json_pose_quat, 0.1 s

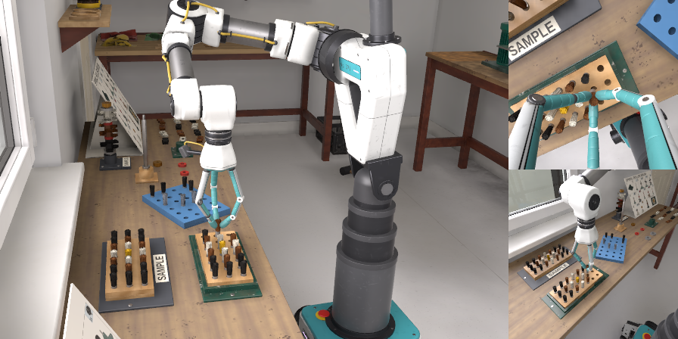R 422 34 77, 0 0 -100, -88 -47 0, 7, tips 0 -9 198, 9 5 199, -9 6 199. Base. Camera 690 1234 700, -26 -89 -37, -96 27 2
{"arm": {"position": [0.422, 0.034, 0.077], "rotation": [0.001, 0.857, -0.515, 0.002], "gripper": 0.007, "thumb": [0.000, -0.009, 0.198], "index": [0.009, 0.005, 0.199], "middle": [-0.009, 0.006, 0.199]}, "base": [0.000, 0.000, 0.000]}

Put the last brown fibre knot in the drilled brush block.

{"arm": {"position": [0.422, 0.034, 0.074], "rotation": [-0.001, 0.858, -0.514, 0.002], "gripper": 0.000, "thumb": [0.000, 0.002, 0.194], "index": [-0.006, -0.003, 0.192], "middle": [0.006, -0.004, 0.192]}}
